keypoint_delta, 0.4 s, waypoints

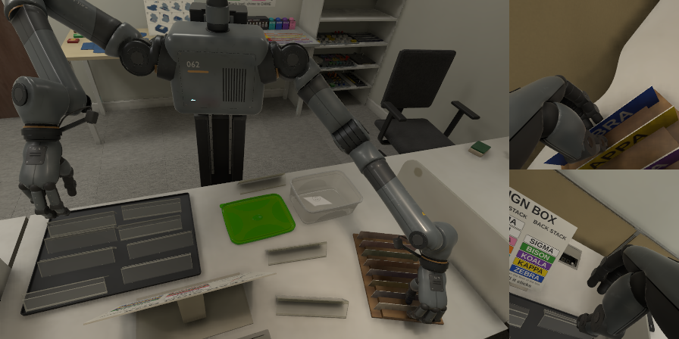R -383 487 395, 1 100 0, 7 0 -100, 40, tips 17 18 124, 26 74 124, 6 75 125, -13 40 66. L 494 768 299, 1 100 0, 7 0 100, 16, tips 17 -31 124, 25 -63 124, 6 -63 124, -14 -63 121. Base. Camera 814, 5 68 73, 100 -7 0

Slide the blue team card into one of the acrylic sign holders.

R500500501500500494499500503t500499500i500500500m500499500r500500500 L500499500500499495501499504t500497500i500502500m500503500r500503500 B500500500
